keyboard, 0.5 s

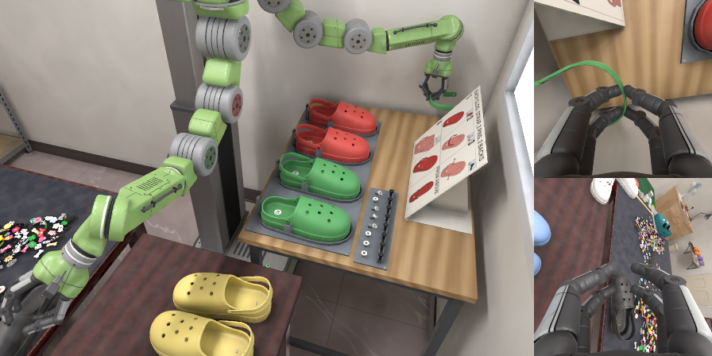R -476 665 380, -68 57 -45, -70 -69 18, 21, tips 18 -19 147, 18 19 147, -18 19 147, -18 -19 147. L 601 761 1323, 0 100 0, -86 0 50, 0, tips 19 7 145, 18 -8 146, -18 -7 146, -18 8 146. Base. Camera 898, -2 66 75, 100 3 0

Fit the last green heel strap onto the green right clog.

R> r22 L> r22
